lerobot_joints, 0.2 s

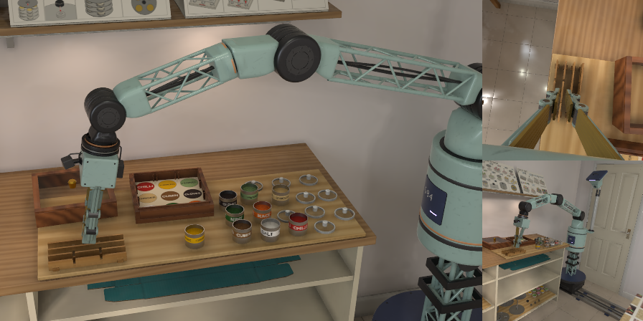R joints -6 70 37 -2 63 7, 1176 104 93, 18 -1 -98, -1 -100 0, 16. Torso joints 158. Camera 1190 1565 1066, -24 -85 -47, -97 26 2
{"j1.pos": -5.6, "j2.pos": 69.8, "j3.pos": 37.0, "j4.pos": -1.6, "j5.pos": 62.7, "j6.pos": 7.0, "grip.pos": 9, "t1.pos": 158.1}

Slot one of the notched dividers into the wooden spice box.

{"j1.pos": -5.7, "j2.pos": 69.4, "j3.pos": 38.7, "j4.pos": -1.8, "j5.pos": 59.8, "j6.pos": 7.2, "grip.pos": 9, "t1.pos": 158.3}
